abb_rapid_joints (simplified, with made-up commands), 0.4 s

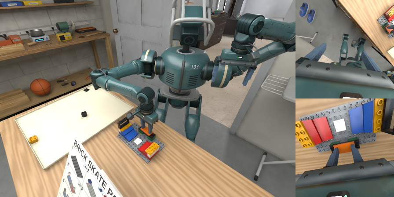R joints 92 41 -88 114 -87 92 102, 404 -134 53, 0 0 -100, -48 -88 0, 38. L joints -18 135 63 110 -37 101 -122, 295 192 321, 0 0 -100, 0 -100 0, 110. Torso joints 265. Base. Camera 891 1 626, -77 -20 -60, -25 97 0
T_ROB_R: MoveAbsJ [91.7,40.5,-88.1,113.5,-87.3,92.2,101.8], v10, fine, tool0;
T_ROB_R: g_MoveTo 37.9;
T_ROB_L: MoveAbsJ [-18.5,135.4,62.6,110.4,-36.7,100.5,-121.6], v10, fine, tool0;
T_ROB_L: g_MoveTo 110.0;
Set_torso [265.3];
Set_base [0.0,0.0,0.0];

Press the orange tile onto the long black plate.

T_ROB_R: MoveAbsJ [90.0,40.5,-89.2,113.4,-89.3,90.7,101.6], v30, fine, tool0;
T_ROB_L: MoveAbsJ [-18.7,135.6,62.6,110.1,-36.8,100.5,-121.7], v10, fine, tool0;
Set_base [-0.1,-0.1,0.0];
